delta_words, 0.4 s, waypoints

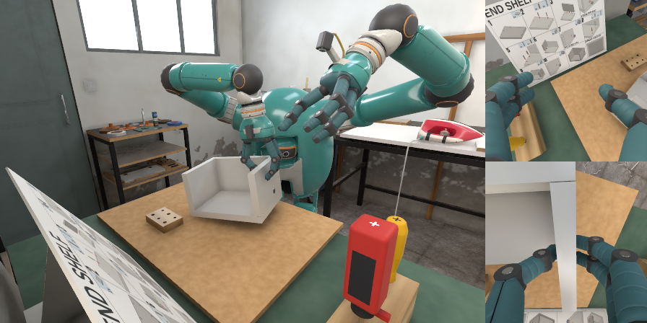R 47 242 618, 15 99 -7, 89 -16 -43, 12, tips 0 -14 145, 12 14 146, -12 14 146. L 92 82 418, -71 64 -30, -30 10 95, 80, tips 0 49 145, 12 -47 147, -12 -48 147. Base. Camera 391, -1 32 95, 100 3 0

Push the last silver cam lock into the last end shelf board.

R right 16 down 27 near 8 tipaway 4 tipleft 8 close 12t500527485i500480490m500476488 L right 35 up 2 near 95 ccw 12 tipleft 6 open 1t500500500i500500500m500500500 B500500500
